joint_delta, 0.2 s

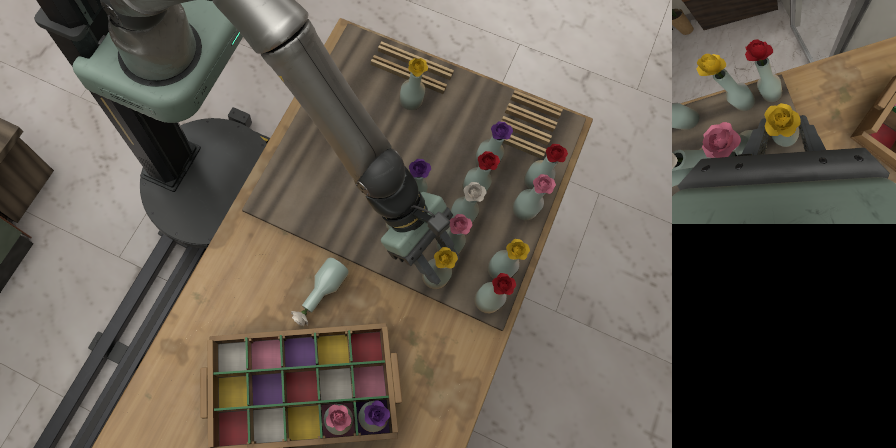R joints 16 38 0 97 5 2 -6, 706 -189 948, 65 -18 -74, -27 -96 0, 42. Torso joints 519. Base. Camera 665 -517 1946, -14 30 -94, 91 42 0

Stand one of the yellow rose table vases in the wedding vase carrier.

R500500500500500500500460 B500500500
